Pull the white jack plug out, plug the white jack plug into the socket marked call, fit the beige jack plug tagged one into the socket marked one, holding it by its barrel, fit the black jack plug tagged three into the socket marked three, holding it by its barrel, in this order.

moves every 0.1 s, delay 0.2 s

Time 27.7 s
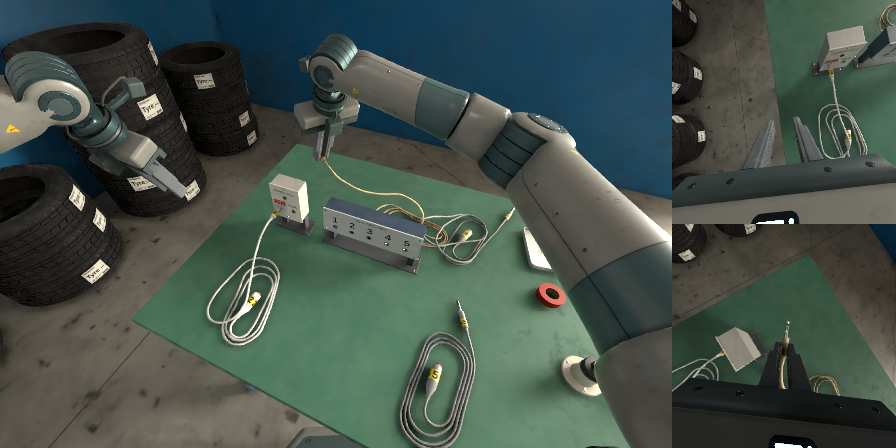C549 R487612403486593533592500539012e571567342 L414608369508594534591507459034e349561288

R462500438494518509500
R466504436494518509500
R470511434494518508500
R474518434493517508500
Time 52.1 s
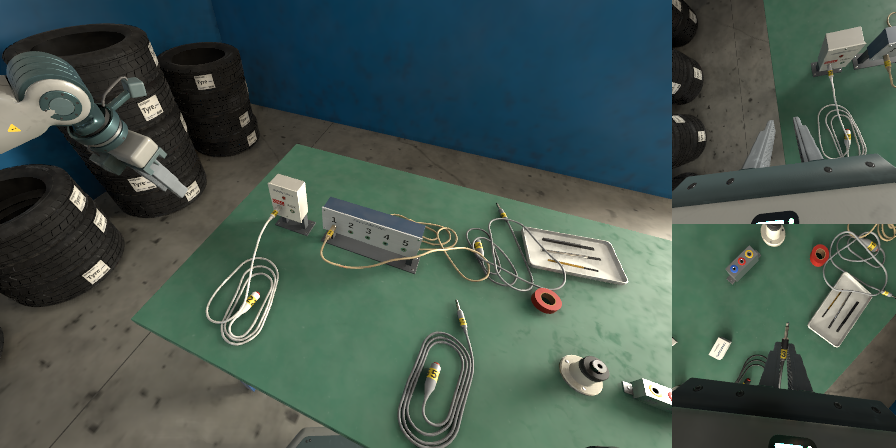C549 R701617321477597509484488598011e667554244 L414607369508594534591507459034e348561289

R445449506501516505500
R442452507501517505500
R441454507501517505500e501499489
R440455508502517505500e501502493
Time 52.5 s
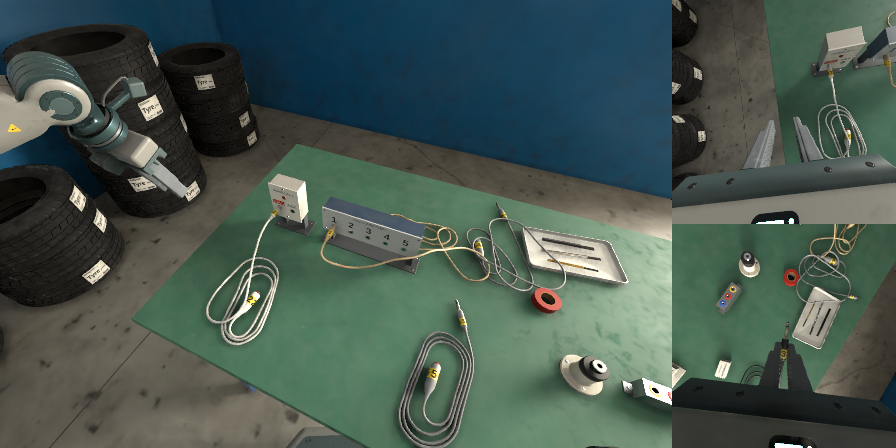C549 R685600324476596515502485599011e667551236 L414608369508594534591507459034e348561289

R440455508502517505500e500502498
R440456508502517505500
R439457509501517504500
R438459509501517504500
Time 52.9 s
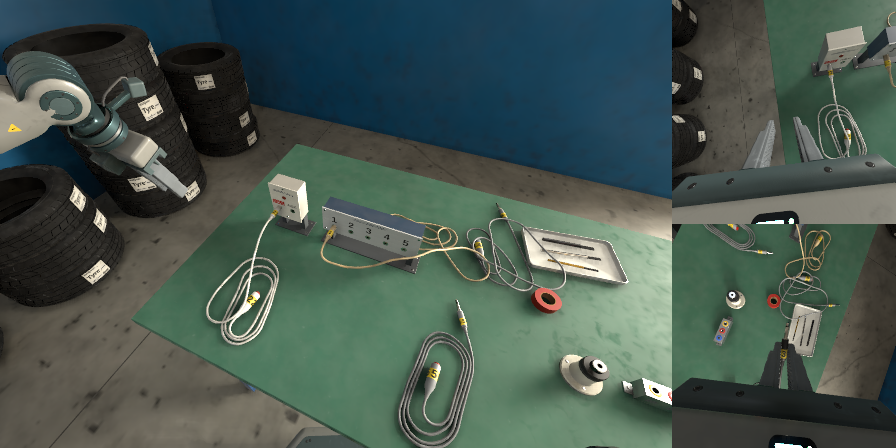C549 R667585326476595522522484596011e667551233 L414608369508594534591507459034e348561289

R436461509500517504500
R435465509500517504500
R433468510499517504500
R432472510499517504500
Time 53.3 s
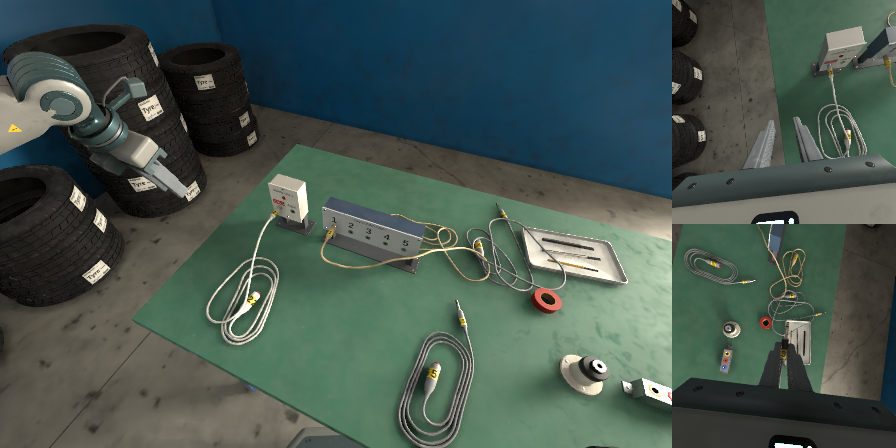C549 R647572330477594527541484590011e667551238 L414608369508594534591507459034e348561289

R431476510498517505500
R430480509497517505500
R430483509497517505500
R429487510496517505500e487492557
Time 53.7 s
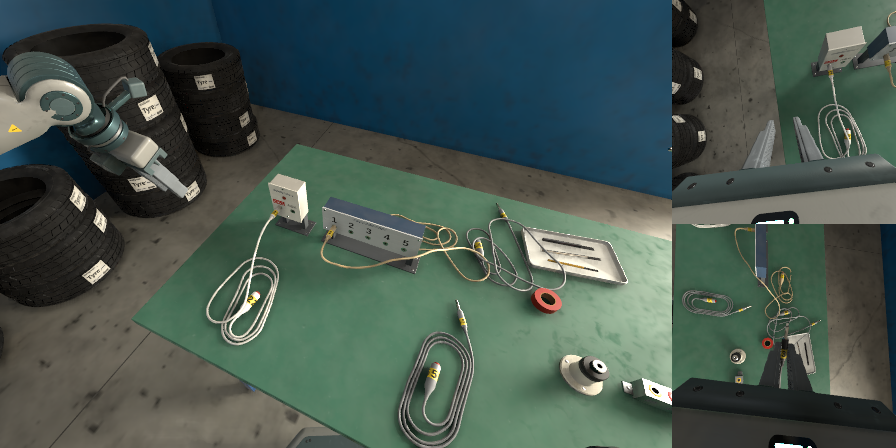C549 R625564333479593530559487580011e666550251 L414608369508594534591507459034e348561289

R428490510496517505500e483489560
R428493510495517505500e479487562
R427494510495517506500e476486561
R427495510495517506500
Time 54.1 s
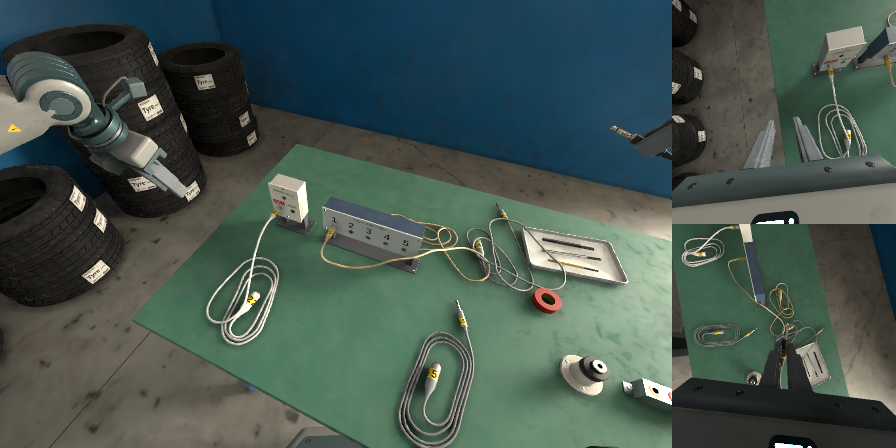C549 R602560337481593530573493567011e662546270 L414608369508594534591507459034e348561289

R427495510496517507500
R428497510496517506500
R428499509496518507500
R428504508496518507500
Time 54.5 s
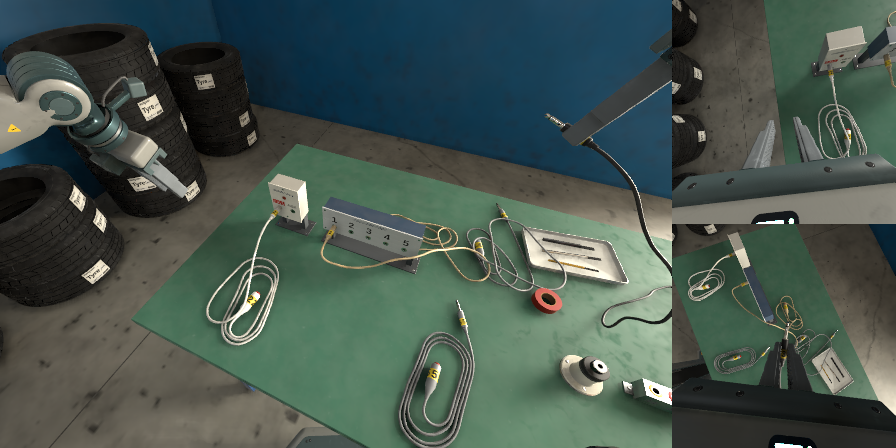C549 R579558341481594529585502552011e652541290 L414608369508594534591507459034e348561288

R429510506496519507500e458488550
R432520504496519506500e460492545
R435528502496519506500
R440538499497519506500
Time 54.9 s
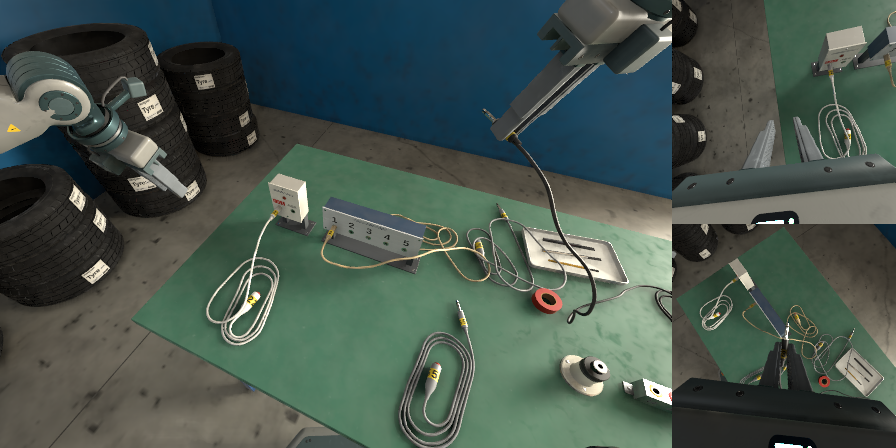C549 R556560344480594529594510533011e639537307 L414608369508594534591507459034e348561288

R446545496497519506500
R454553493496518505500
R460557491496517504500
R467562490496516504500
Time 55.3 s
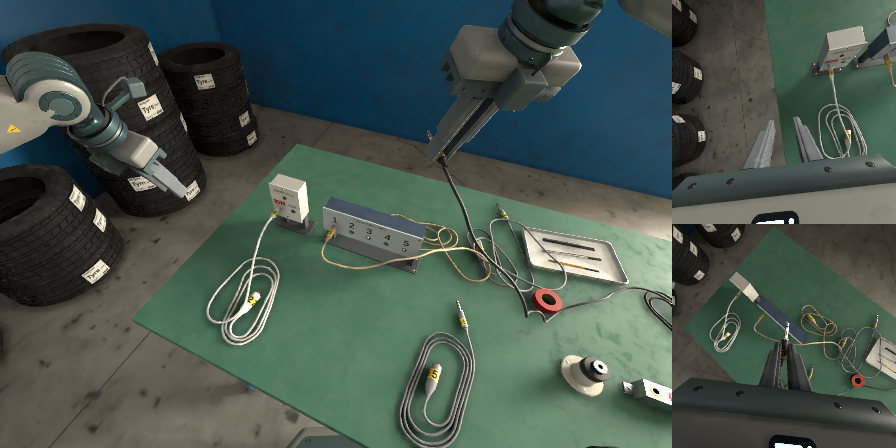C549 R536573345481594529598516512011e627539319 L414608369508594534591507459034e349561288

R471564488496516504500
R474565487496515504500e476538518 Le501500502
R474565487496515504500e475541516 Le501499502
R474566487496514504500e474544514
